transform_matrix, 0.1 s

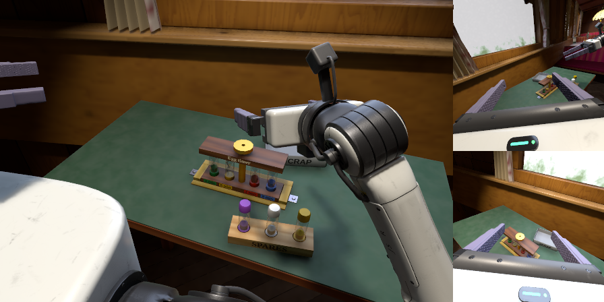R 460 -268 278, 85 35 -40, 39 -92 1, 128. L 423 177 313, 65 -75 -13, -75 -66 2, 128. Base. Camera -40 -273 563, 78 15 -60, 19 -98 0
right matrix: 0.367 0.389 0.845 0.460 0.162 -0.921 0.354 -0.268 0.916 0.007 -0.401 0.278; gripper: 0.128
left matrix: 0.097 -0.750 0.655 0.423 -0.081 -0.662 -0.745 0.177 0.992 0.019 -0.125 0.313; gripper: 0.128
base: 0.000 0.000 0.000

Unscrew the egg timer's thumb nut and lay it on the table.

right matrix: 0.506 0.326 0.799 0.474 0.146 -0.945 0.293 -0.260 0.850 -0.032 -0.525 0.265
left matrix: 0.098 -0.750 0.654 0.423 -0.081 -0.661 -0.746 0.177 0.992 0.020 -0.125 0.313
